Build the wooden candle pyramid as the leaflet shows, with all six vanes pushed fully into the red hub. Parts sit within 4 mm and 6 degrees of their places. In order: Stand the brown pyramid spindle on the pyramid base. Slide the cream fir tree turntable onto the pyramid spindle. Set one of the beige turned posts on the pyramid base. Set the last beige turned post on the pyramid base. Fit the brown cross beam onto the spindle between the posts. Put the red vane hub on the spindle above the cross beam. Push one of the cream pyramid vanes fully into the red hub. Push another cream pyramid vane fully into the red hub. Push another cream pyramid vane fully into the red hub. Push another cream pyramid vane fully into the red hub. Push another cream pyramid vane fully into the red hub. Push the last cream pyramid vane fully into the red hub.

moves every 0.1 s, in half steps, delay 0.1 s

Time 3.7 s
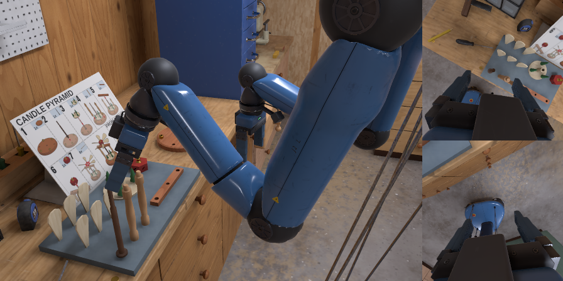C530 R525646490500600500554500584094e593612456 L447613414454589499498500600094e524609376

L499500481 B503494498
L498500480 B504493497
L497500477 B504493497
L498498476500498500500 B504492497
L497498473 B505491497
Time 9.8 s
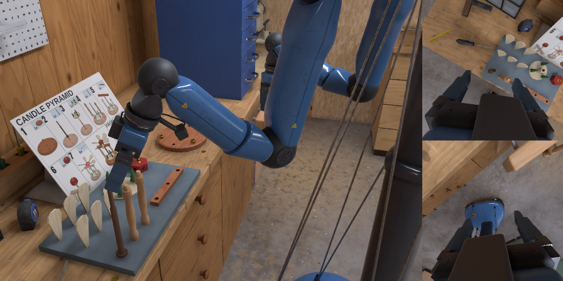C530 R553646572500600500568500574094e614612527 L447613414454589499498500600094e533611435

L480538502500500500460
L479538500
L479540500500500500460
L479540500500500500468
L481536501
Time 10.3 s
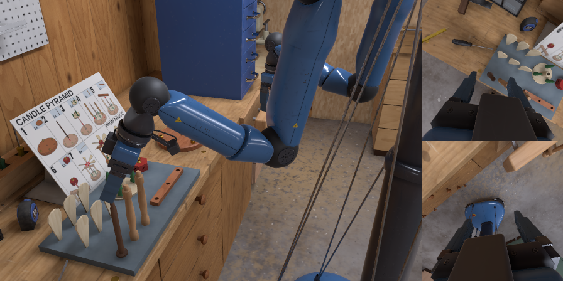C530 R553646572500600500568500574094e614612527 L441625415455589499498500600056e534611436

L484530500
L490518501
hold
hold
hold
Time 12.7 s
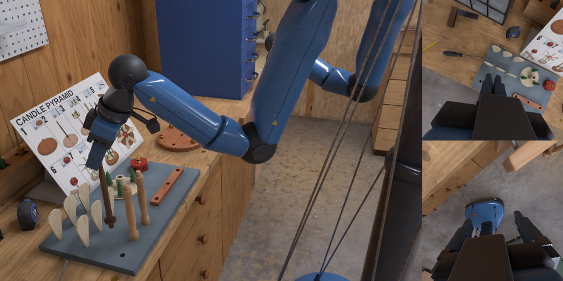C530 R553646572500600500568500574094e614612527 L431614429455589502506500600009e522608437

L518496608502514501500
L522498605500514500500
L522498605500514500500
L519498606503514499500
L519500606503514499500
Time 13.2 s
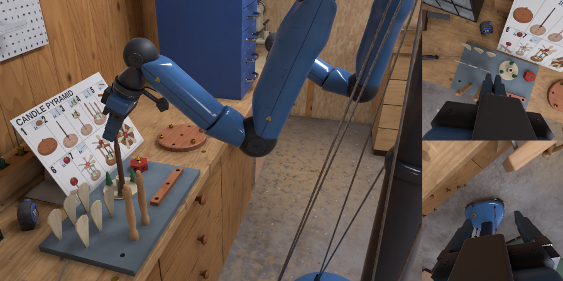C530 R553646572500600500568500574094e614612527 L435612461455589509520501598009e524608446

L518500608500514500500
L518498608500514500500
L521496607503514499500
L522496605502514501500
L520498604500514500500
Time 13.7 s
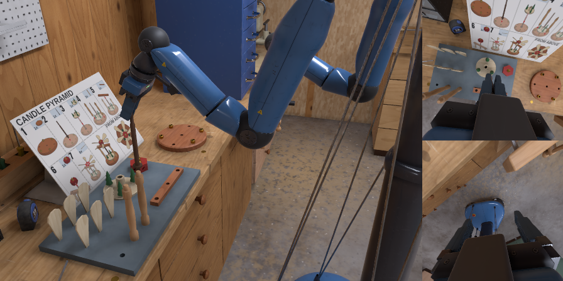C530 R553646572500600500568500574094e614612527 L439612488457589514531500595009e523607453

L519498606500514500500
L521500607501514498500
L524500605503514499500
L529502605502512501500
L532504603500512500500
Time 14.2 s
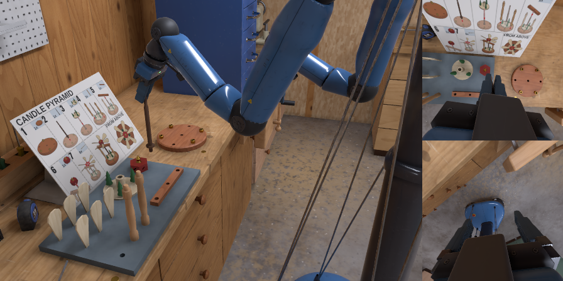C530 R553646572500600500568500574094e614612527 L444612517459589520543500590009e520604464

L536504600500514500500
L541506600502514501500
L543508600502514501500
L543508597501514498500
L544510595501514498500
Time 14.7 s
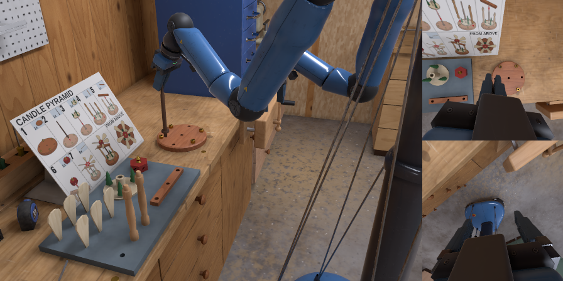C530 R553646572500600500568500574094e614612527 L455614548462589525555501584009e521599479

L544512595502514501500
L536518577502512501500
L520530544
L507530516
L501514503
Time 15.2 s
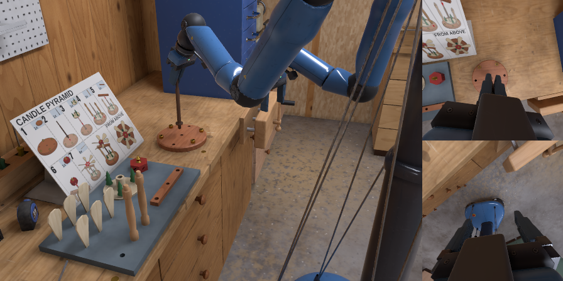C530 R553646572500600500568500574094e614612527 L464620568464589528562500578009e523596486

L499502497500502500500
hold
hold
L500502500
L502506501
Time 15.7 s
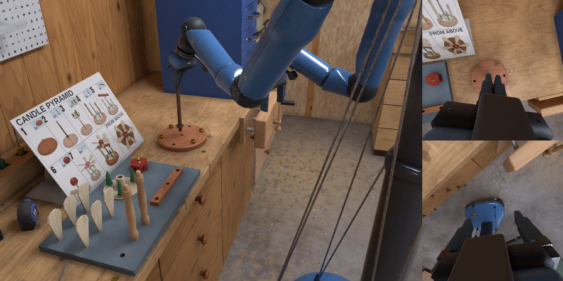C530 R553646572500600500568500574094e614612527 L464621568464589529563500578009e523596486

L502510501499500497500
L500512500
L500510500
L501510498
L501510498498500499500
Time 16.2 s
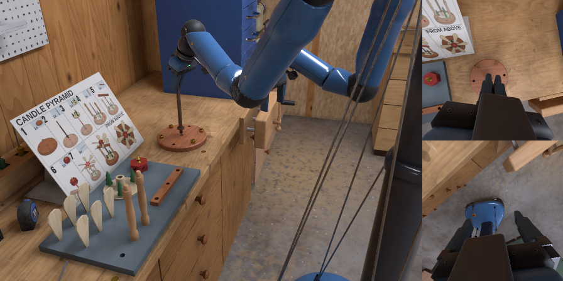C530 R553646572500600500568500574094e614612527 L464624568465589528563500578009e523596486

L500512500
L500510500
L500510500
L501512498
L501510498
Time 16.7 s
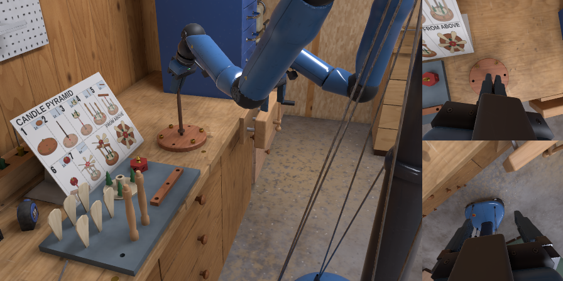C530 R553646572500600500568500574094e614612527 L464627568466590528563500578009e523596485

L501510498
L500510500
L500510500
L500506500
hold
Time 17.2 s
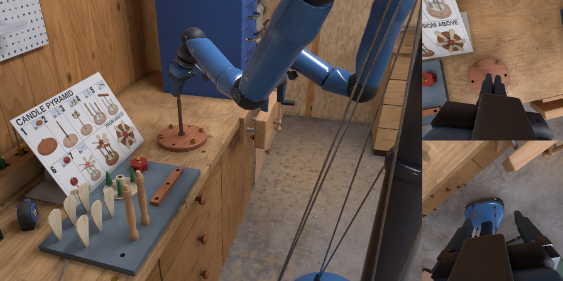C530 R553646572500600500568500574094e614612527 L464630568466590528563500578009e524597485

hold
L499500502
hold
L500500500
hold
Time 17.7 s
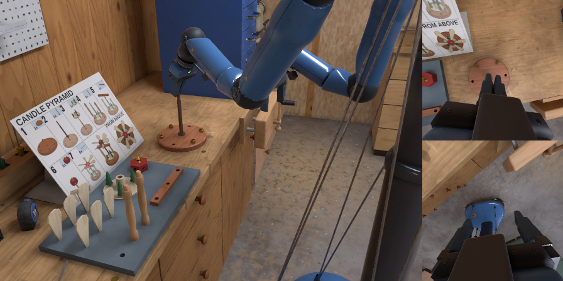C530 R553646572500600500568500574094e614612527 L464630568466590528563500578009e523596485

hold
L500500500500500500529
hold
hold
hold
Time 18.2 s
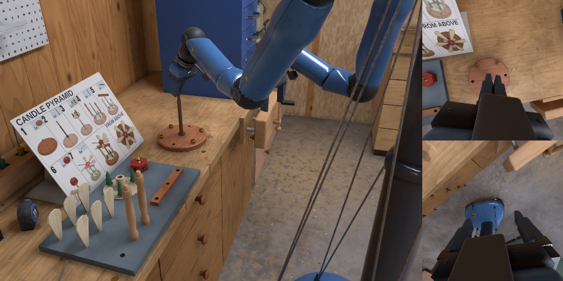C530 R553646572500600500568500574094e614612527 L464630568466590528563500578010e523596485

hold
hold
hold
hold
L502494497
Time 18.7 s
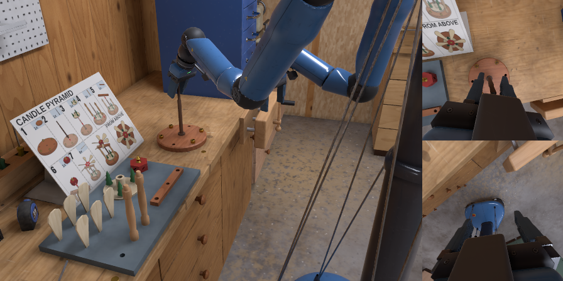C530 R553646572500600500568500574094e614612527 L464630568466590528563500578038e523596485

L511474490
L518452481500498500500
L522430471501496503500
L516428461501490503500
L494460448500478504500
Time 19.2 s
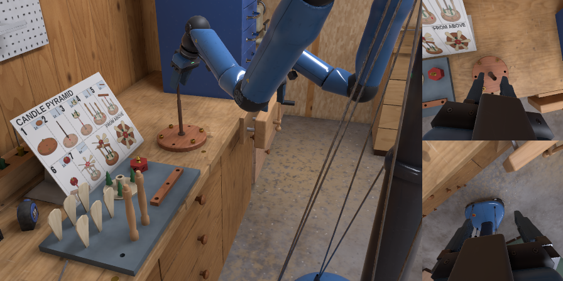C530 R553646572500600500568500574094e614612527 L468616562464589527560500580038e525598483

L472496437498470508500
L463518432498466508500
L462526431499466509500
L463530432499466509500
L465530433499466509500
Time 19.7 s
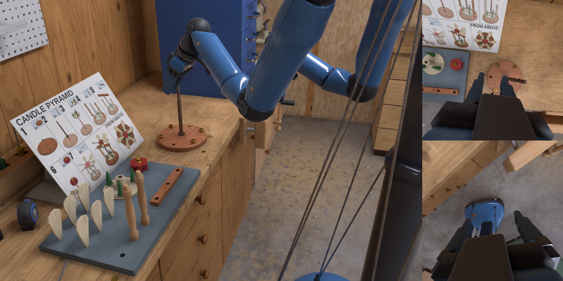C530 R553646572500600500568500574094e614612527 L459620544451586513533504594038e528603475

L465530433499466509500
L466532431499466509500
L466532431499466509500
L466532431499466509500
L466530431499466509500
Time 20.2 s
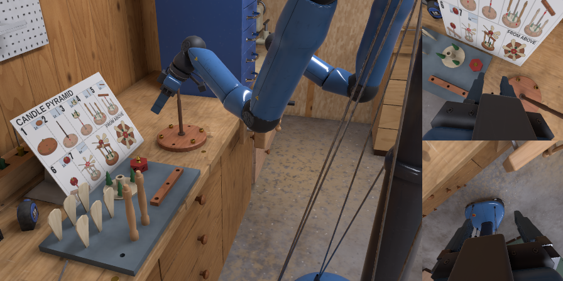C530 R553646572500600500568500574094e614612527 L450629525443582495500506600038e529606467

L467530434499466509500
L468532432499466509500
L468536432499468509500
L470536433499468509500
L470536433499466509500
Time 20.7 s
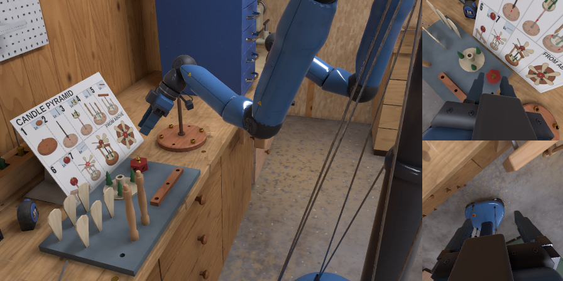C530 R553646572500600500568500574094e614612527 L441638506441577476469505595038e529607463

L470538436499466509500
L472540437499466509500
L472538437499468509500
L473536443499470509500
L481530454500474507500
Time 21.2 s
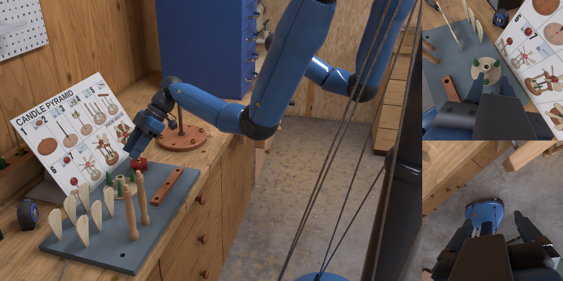C530 R553646572500600500568500574094e614612527 L434648490444572459443502582038e527607462

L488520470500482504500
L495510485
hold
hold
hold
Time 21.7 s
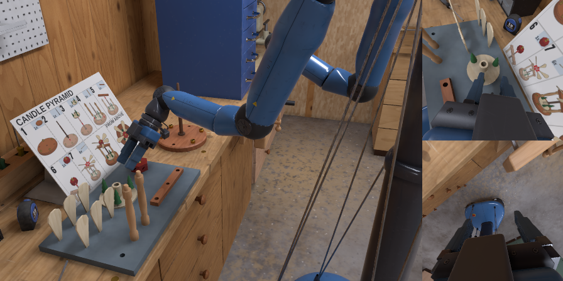C530 R553646572500600500568500574094e614612527 L431652485447571453434501575038e524606462

hold
hold
L499488486
L498478471502498501500
L499484455
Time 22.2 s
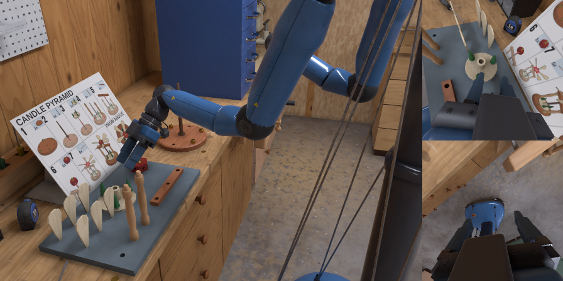C530 R553646572500600500568500574094e614612527 L431650482447571453434500575038e525607460

L497496445
L496506451
L499514467499498502500
L500512484
hold
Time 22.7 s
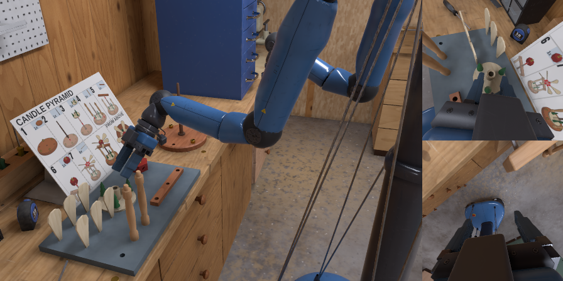C530 R553646572500600500568500574094e614612527 L431651471447571453433499574038e529609455

hold
hold
L494516494
L488534486
L484542484501502498500
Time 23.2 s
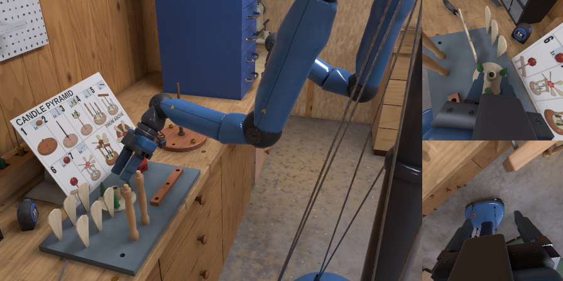C530 R553646572500600500568500574094e614612527 L430655470447570453433500574038e528609455

L483542485
L485542486
L488536488
L492520493
hold
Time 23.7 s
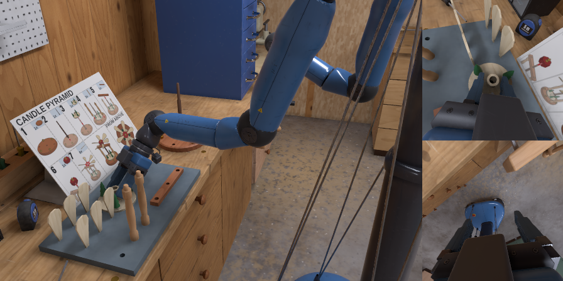C530 R553646572500600500568500574094e614612527 L426665467447571453433500575038e525608455

hold
hold
L502500501500500500462
hold
hold
hold
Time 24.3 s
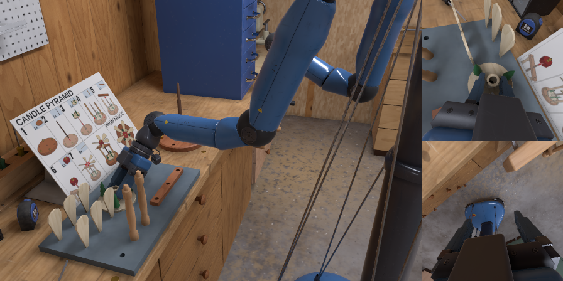C530 R553646572500600500568500574094e614612527 L426665467447571453434500575025e525608455

hold
hold
L501494498
L500474500
L500454504500502500500
L507446520499514502500
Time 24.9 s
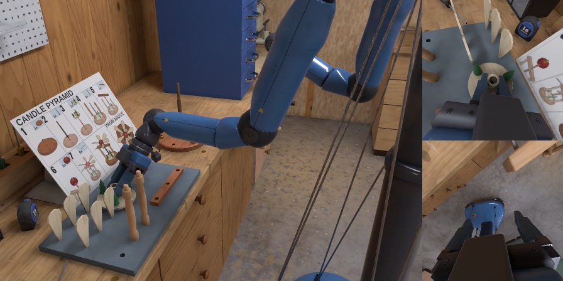C530 R553646572500600500568500574094e614612527 L426660467447571454434500575024e526608455

L513448538499524502500
L518454548500530500500
L517460554500534500500
L519466555500536500500
L518468557500536500500
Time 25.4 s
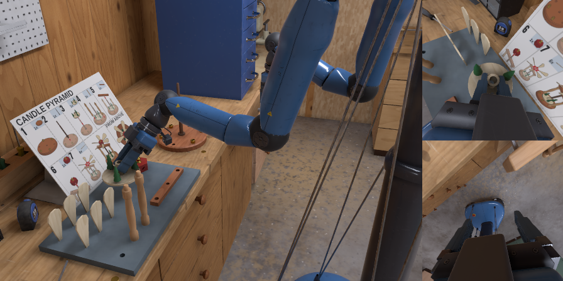C530 R553646572500600500568500574094e614612527 L430648480436571471458500591024e534610452

L518468557500536500500
L519466555500538500500
L521466554500536500500
L520466556502536501500
L520468556500536500500
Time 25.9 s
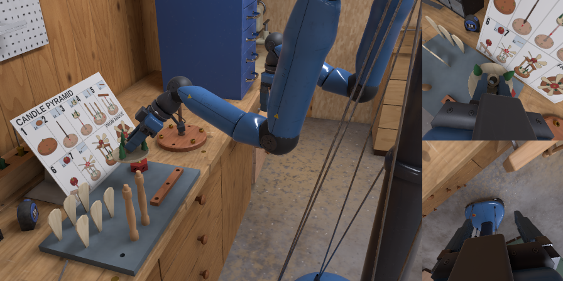C530 R553646572500600500568500574094e614612527 L435640494430571492489500599024e538611450

L522468557500536500500
L522466557500536500500
L520466556500536500500
L522466557500536500500
L523466555502536501500
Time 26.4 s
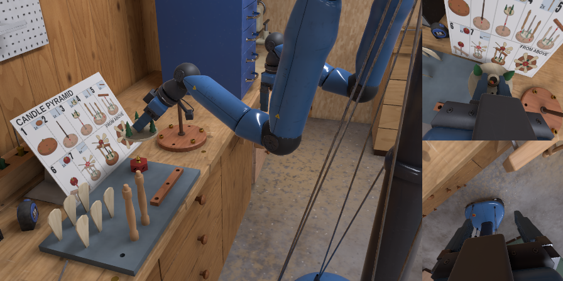C530 R553646572500600500568500574094e614612527 L441630512432571518526500597024e539611451

L523466555500536500500
L523466555500536500500
L525466556501536498500
L525466556501536498500
L526466555500536500500
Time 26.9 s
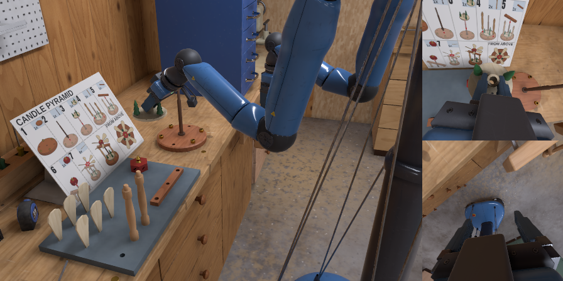C530 R553646572500600500568500574094e614612527 L448621527442571541557500582024e536610454

L526468555500536500500
L528468556500536500500
L528468556500536500500
L528470556501536498500
L528472556503536499500
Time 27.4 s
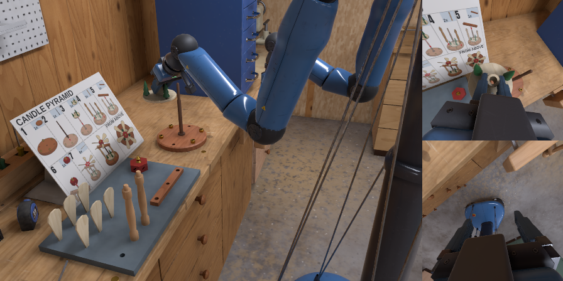C530 R553646572500600500568500574094e614612527 L455612543459571558582500558024e530608460

L528474556500538500500
L528474556500536500500
L530476555500536500500
L532478556500536500500
L530480555500534500500
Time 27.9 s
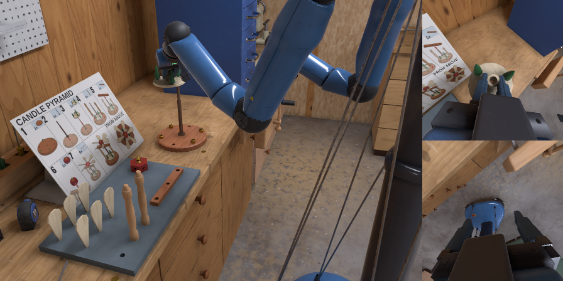C530 R553646572500600500568500574094e614612527 L463606559482571568596500526024e522603469

L526486550500532500500
L519506534501524498500
L510524518501512498500
L504520505502504501500
hold
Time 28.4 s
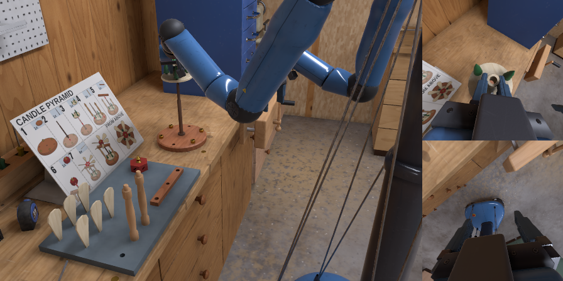C530 R553646572500600500568500574094e614612527 L467608567494571570600499508024e519601473

L501498498
hold
hold
hold
L500504500
